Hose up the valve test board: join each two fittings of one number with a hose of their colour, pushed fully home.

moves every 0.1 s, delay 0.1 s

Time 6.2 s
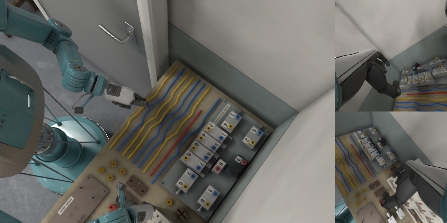C575 R466777252462585535586547479035t516513611i515582612m506544574e399752221 L470768324546588486414548517035t515487611i516419612m506457574e395772391

R500505500e500505501 L500505499e495508494
R500511500e501513501 L500512500e490519488
R500518500e501521501 L500519500e489527486
R500524500e501525501 L500524500e488530487
R500529500e499527501 L501528500e487530488
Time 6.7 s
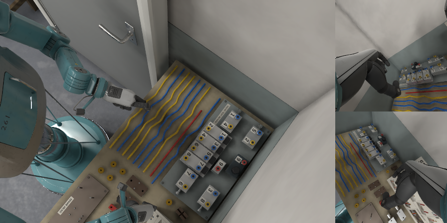C575 R466784252462585535586547479035t516513611i515582612m506544574e399759221 L470775324545588486414547517035t515487611i516419612m506457574e390782386

R500526500e500525501 L501526500e490528490
R500522500e501523500 L500522500e494526491
R500520500e502523500 L500520500500500500500e496525492
R500522500e502523500 L500522500e495525492
R500522500e502523500 L500522500e495525492
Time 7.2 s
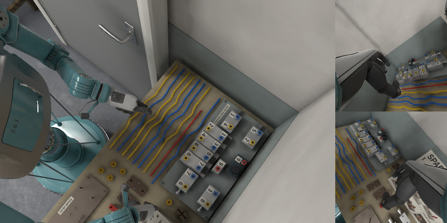C575 R466796252462585535586547479035t516513611i515582612m506544574e399770221 L470787324545588486413547517035t515487611i516419612m506457574e387793383

R500521500e502523499 L500521500e495525491
R500521499e502523499 L500521500e495525491
R500520499e502523500 L500520500e494524490
R500518500e503522500 L500518500e494523489
R500513501e504521500 L499513500e497522487
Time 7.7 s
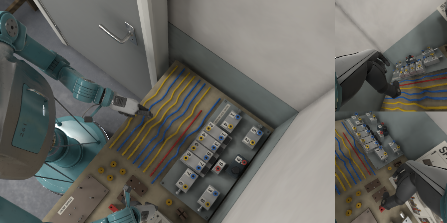C575 R466807252462585535586547479035t516513611i515582612m506544574e400783221 L470798324545588486414547517035t515487611i516419612m506457574e384806378

Re504512500 Le497514488
hold
hold
hold
hold
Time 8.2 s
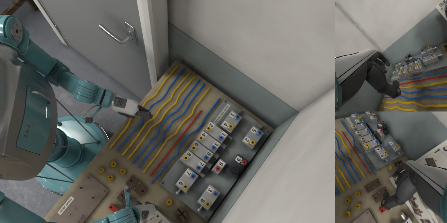C575 R466809252462585535586547479035t516513611i515582612m506544574e401788221 L469800324546588486414547517035t515487611i516419612m506457574e383812374

R506508510499504500500e503498500 L507514500500503499500e505500518
R511516521497508500500e506499506 L514527500501506499500e514497537
R514523530495512500500 L522536502501510500500e520492544
R515527535493515499500 L527537502502513500500e518491533
R513528536492517497500 L530532502502515502500e522489525
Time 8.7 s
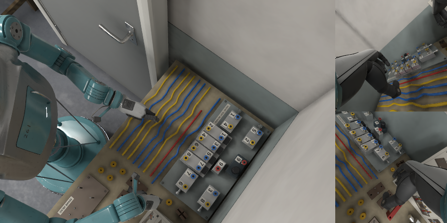C575 R471816261466587536582546466035t516512611i515582612m506544574e403788224 L476811324544588483416548526035t515487611i516419612m506457574e387811385

R510528534491517495500 L531525502502516504500
R506529532490515493500 L533515503504516506500
R503528530489513492500 L533508503505515509500
R499526525488508491500 L531500502507513512500
R497523520488504490500 L527495501509511513500
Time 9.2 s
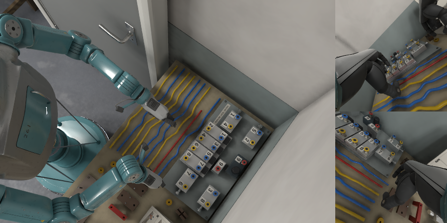C575 R476831278485595526573528438035t516512611i515582612m506544574e405794240 L492821325529593479422535552035t515487611i516419612m506457574e405801396

R495521515487500491500 L522494500511509514500
R495520511487497492500 L518495499511507514500
R496520508488495494500 L514499499511505513500
R496519505490494496500 L510504499510503510500
R498511503494496497500 L505504499507501506500
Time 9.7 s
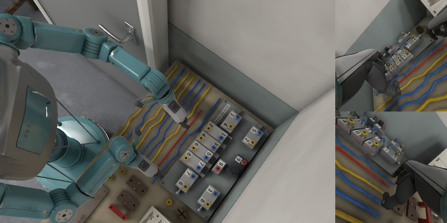C575 R474843284498600503577503437035t516512611i515582612m506544574e402798247 L502820326503600496425505566035t515487611i516419612m506457574e426784389

hold
hold
hold
R509501497498500497500
R518501494496500494500
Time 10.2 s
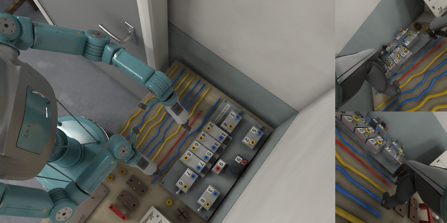C575 R474844284501600499579499439035t516512611i515582612m506544574e401799248 L502821326500600500425500566035t515487611i516419612m506457574e429781386

R521505493493499491500
R520509494492499489500
R514514495494499492500
R508515497
R503514499
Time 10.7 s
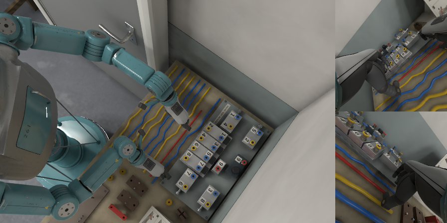C575 R484849280515598488578481441035t516512611i515582612m506544574e403798251 L502821326500600500425500566035t515487611i516419612m506457574e428781386

R501511500
R500507499
hold
hold
hold
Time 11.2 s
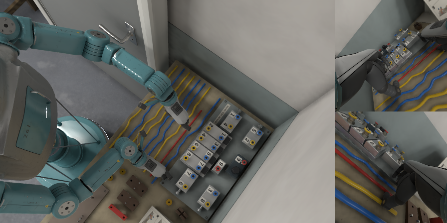C575 R485852280515598489578482441035t515513611i515582612m506544574e403798252 L502821326500600500425500566035t515487611i516419612m506457574e428781386

hold
R500501499t500497504i500502504e502498498
R501497499500500501500t500495505
R501496499501500501500t500492508i500505508
R499498500501501502500t500496504i501503504
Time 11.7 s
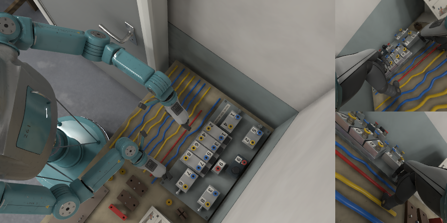C575 R485851280513599490579483441039t515510615i515584616m506544574e404797251 L502821326500600500425500566035t515487611i516419612m506457574e428781386

R494499504501501502500t500493507i500505507
R489501508501500502500t501494506i500503505
R485502511t502497504
R481505512t502499498i501497497
R482506513t498498496i500497496
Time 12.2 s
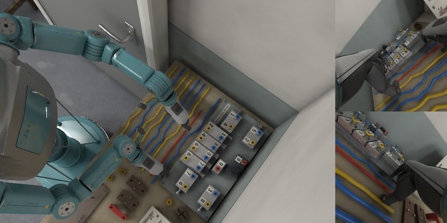C575 R481849283511599492579486440040t515511623i515590624m506544574e404798251 L502821326500600500425500566035t515487611i516419612m506457574e428781386

R484506511500500501500t499497494i500497496
R490505507501500501500t500499497i500497500
R495505503501500502500t501509498i501487499m500500498
R499506501503500504500t503523495i503473493m500500497
R501507499505500506500t505536488i505461484m500500497
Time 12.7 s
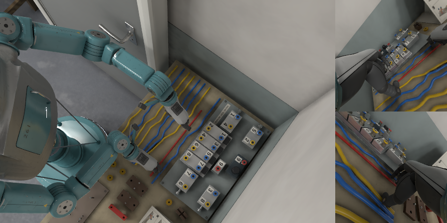C575 R476851287509599493579489440030t514516617i516578620m506544573e401800252 L502821326500600500425500566035t515487611i516419612m506457574e428781386

Rt505532487i505469485m500500497
R500501499501500502500t499484499i498517500m500500502
Rt498477495i497526495m500500502
Rt496469498i496533499m500500503
Rt498485499i498514500m500500502
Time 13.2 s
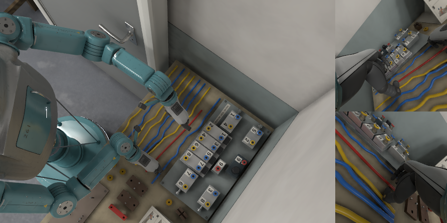C575 R476853287503600497579496439023t516521610i516574609m506544573e401800252 L502821326500600500425500566035t515487611i516419612m506457574e428781386

Rt499495501i499504503
Rt500501501i500497502
Rt500501501
hold
hold
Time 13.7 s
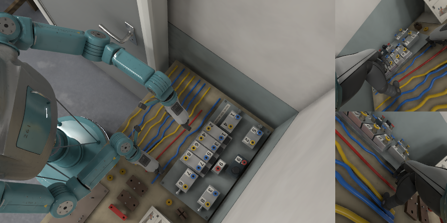C575 R476852287503600497579496439035t515512611i515581612m506543574e401800252 L502821326500600500425500566035t515487611i516419612m506457574e428781386

hold
R502501500501500502500t501502498i501498497
R503502500503500503500t501503500i501497500m500500499
R503502500502500502500t501507499i501493499m500500497
R501502500t500508499i500493499
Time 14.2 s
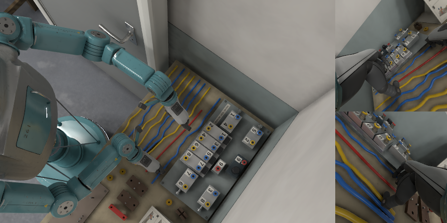C575 R476853287500600500580500439032t515514610i516579611m506544574e402799253 L502821326500600500425500566035t515487611i516419612m506457574e428781386

R500502501t500500498i500501497m500500501
R500502501t501502497i500501498
R500502500i501496498
R500502500t501504498i501494499
R500503500t501504499i501495500
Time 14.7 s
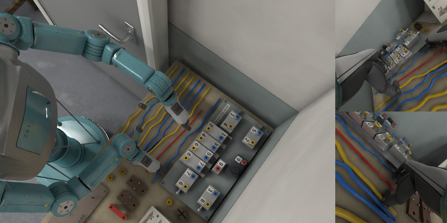C575 R476854287500600500580500439024t516520607i517573608m506544574e402799253 L502821326500600500425500566035t515487611i516419612m506457574e428781386

R500503500t501506499i500495500
R500504499t502509500i501495500
R500505499t502509500i501495500
Rt502509500i500495500
R500506499t501497499i500495500
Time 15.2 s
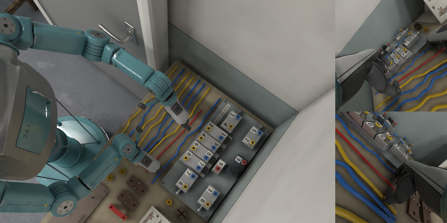C575 R476854288500600501580501440014t515525607i518566608m506544574e402799253 L502821326500600500425500566035t515487611i516419612m506457574e428781386

Ri500495500
R500506499t502500499i500498499
R499506500t502506499i501497498m500500498
Rt502511498i501494496m500500497
Rt503512497i502491496m500500497
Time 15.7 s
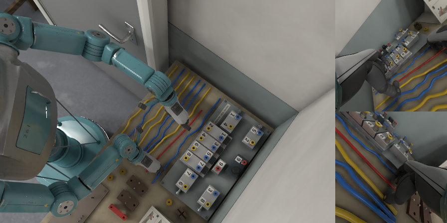C575 R476854287499600501580501440010t515527606i518560606m506543573e402799253 L502821326500600500425500566035t515487611i516419612m506457574e428781386

Rt503510497i501492497m500500497
Rt503509498i501494499m500500497
Rt503508498i501496500m500500497
Ri500497501m500500497
Rt502505498i500499502m500500497
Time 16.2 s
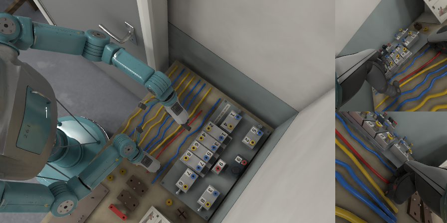C575 R477854288500600500580500440000t517536604i520550602m506543568e402799253 L502821326500600500425500566035t515487611i516419612m506457574e428781386

Rt501506498i499498503m500500497
Rt501508497i500496502m500500497
Rt501509496i500496501m500501498
R499505499500500501500t501510495i500496500m500501498
R499506499t501511495m500501499
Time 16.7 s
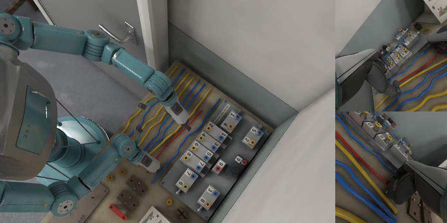C575 R477854288501600500580499439000t517536606i520548603m506544564e402799253 L502821326500600500425500566035t515487611i516419612m506457574e428781386

hold
Ri501496500
hold
hold
hold
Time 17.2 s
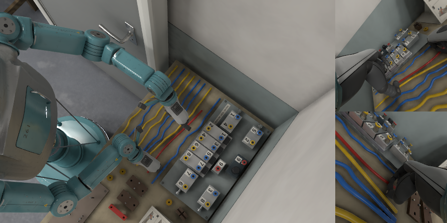C575 R477854288501600501580500440000t517537605i520548603m506545563e402799253 L502821326500600500425500566035t515487611i516419612m506457574e428781386

Rt502511495
hold
hold
hold
hold
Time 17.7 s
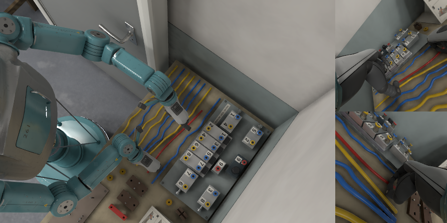C575 R477854288501600500580500440000t517537606i520548603m506545563e402799253 L502821326500600500425500566035t515487611i516419612m506457574e428781386

hold
hold
hold
hold
hold
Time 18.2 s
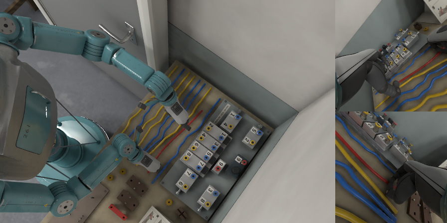C575 R477854288501600500580500440000t517537606i520548603m506545563e402799253 L502821326500600500425500566035t515487611i516419612m506457574e428781386

hold
hold
hold
hold
hold
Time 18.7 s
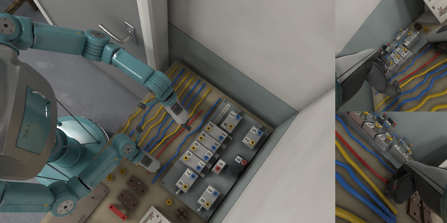C575 R477854288501600500580500440000t517537606i520548603m506545563e402799253 L502821326500600500425500566035t515487611i516419612m506457574e428781386

hold
hold
hold
hold
hold
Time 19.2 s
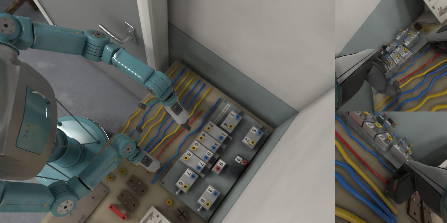C575 R477854288501600500580500440000t517537606i520548603m506545563e402799253 L502821326500600500425500566035t515487611i516419612m506457574e428781386

hold
hold
hold
hold
hold
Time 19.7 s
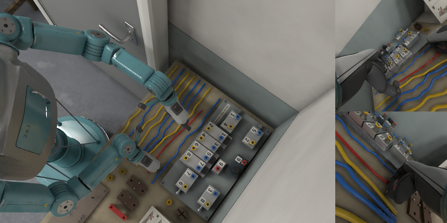C575 R477854288501600500580500440000t517537606i520548603m506545563e402799253 L502821326500600500425500566035t515487611i516419612m506457574e428781386

hold
hold
hold
hold
hold
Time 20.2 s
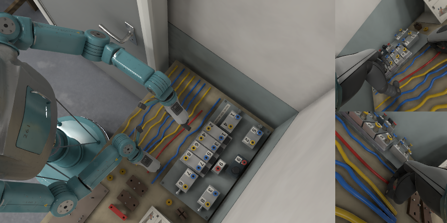C575 R477854288501600500580500440000t517537606i520548603m506545563e402799253 L502821326500600500425500566035t515487611i516419612m506457574e428781386

hold
hold
hold
hold
hold
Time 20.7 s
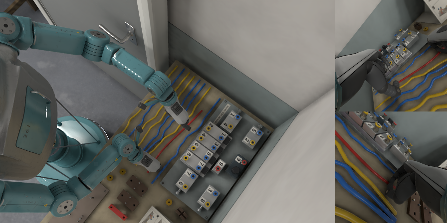C575 R477854288501600500580500440000t517537606i520548603m506545563e402799253 L502821326500600500425500566035t515487611i516419612m506457574e428781386

hold
hold
hold
hold
hold
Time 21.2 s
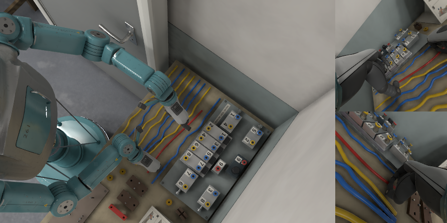C575 R477854288501600500580500440000t517537606i520548603m506545563e402799253 L502821326500600500425500566035t515487611i516419612m506457574e428781386

hold
hold
hold
R499503498
R500500498t501509496i500498500m500500502
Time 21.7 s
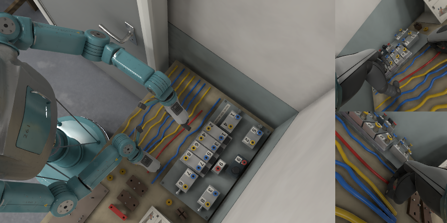C575 R477854288501600500580500440000t517537606i520548604m506545563e402799253 L502821326500600500425500566035t515487611i516419612m506457574e428781386

R500499498t501501499i499506503m500497504
R500499498t500500501i498508503m500499509
R500499499t500493502i498513503m500500506
Rt500488501i498517502m500500504
Ri499512501m500500502
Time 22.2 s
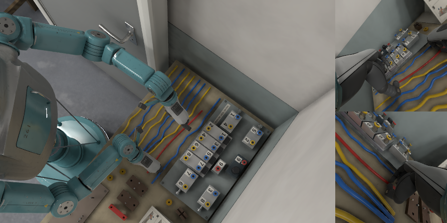C575 R477853287500600500580500439001t517535607i518559608m506543571e402799253 L502821326500600500425500566035t515487611i516419612m506457574e428781386

Rt500494499i499506500m500500502
Rm500501503
hold
hold
R501503499
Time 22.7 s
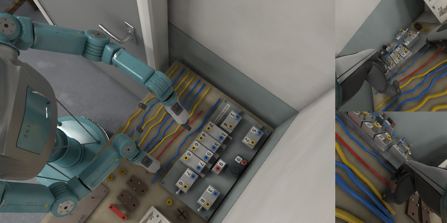C575 R477853287500600500580500439014t518527606i517568608m506544574e402799253 L502821326500600500425500566035t515487611i516419612m506457574e428781386

R501506498t500502500i500497500
R501506499i501498499
Rt500505499i501495498m500500497
R499505500t501508498i501493497
Rt501510496i501491496m500500497
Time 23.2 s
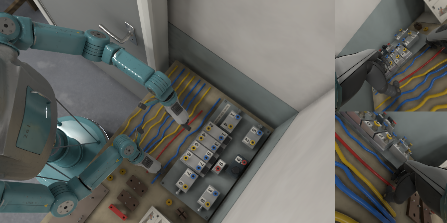C575 R477854286500600500580500439010t517530606i518565607m506544573e402799253 L502821326500600500425500566035t515487611i516419612m506457574e428781386

Rt501508497i501492497m500500497
Rt501506498i501494499m500500497
Rt500502500i500497500m500500497
R500501500t501505499i501495499m500500497
Rt500506498i501494498m500500497
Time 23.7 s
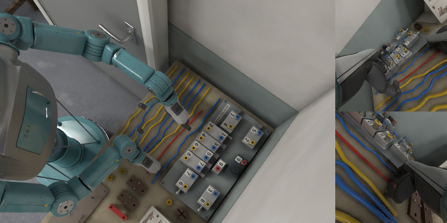C575 R477855287500600500580500440000t518538603i519557605m507544568e402799253 L502821326500600500425500566035t515487611i516419612m506457574e428781386

Rt500507498i501493498m500500497
Rm500500497
Rt500507497i501492497
Rt501508497m500501498
hold
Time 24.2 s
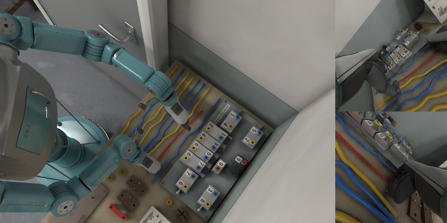C575 R477855287500600500580500440000t518538604i519557606m507544564e402799253 L502821326500600500425500566035t515487611i516419612m506457574e428781386

hold
hold
hold
hold
hold
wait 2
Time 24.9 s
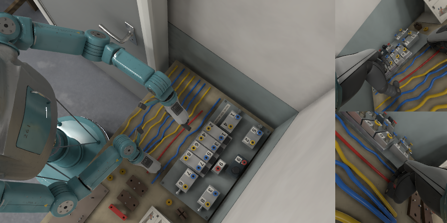C575 R477855287500600500580500440000t518539604i519557606m507545563e402799253 L502821326500600500425500566035t515487611i516419612m506457574e428781386

hold
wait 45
R500501500
R500498500t502515491i503485491m500500501
R500492500t503524483i505478484e503497496
R500487499t504526480i506476481 L500500500500499500500
